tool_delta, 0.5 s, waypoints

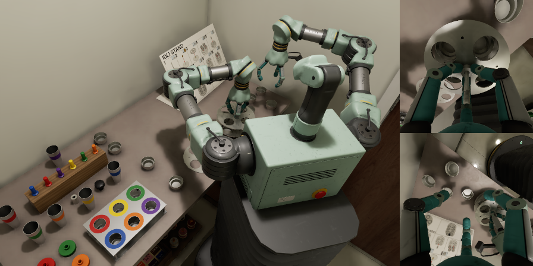R 350 754 1079, 0 100 0, -59 0 -80, 74, tips 0 -45 147, 39 23 146, -39 23 146. L 197 866 968, 0 100 1, 87 0 49, 17, tips 0 17 146, 15 -8 147, -14 -8 147. Base. Camera 969, 3 72 70, 100 -4 0

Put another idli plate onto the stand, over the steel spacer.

R500500501500500500501t500500500i500500500m499501500 L500500485500500500509t500505501i504497500m496498500 B500500500
